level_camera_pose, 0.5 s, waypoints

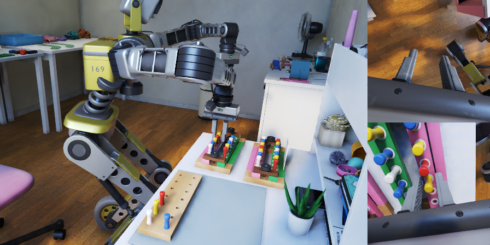R 145 399 944, 0 100 0, -93 0 36, 23. L 190 266 1260, 0 100 0, -81 0 -58, 39. Base. Camera 448, 2 35 94, 100 -5 0
R536600486500600500407500536023 L548566565500600500419500442039 B500500500

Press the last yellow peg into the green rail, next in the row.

R529589471 L548567565
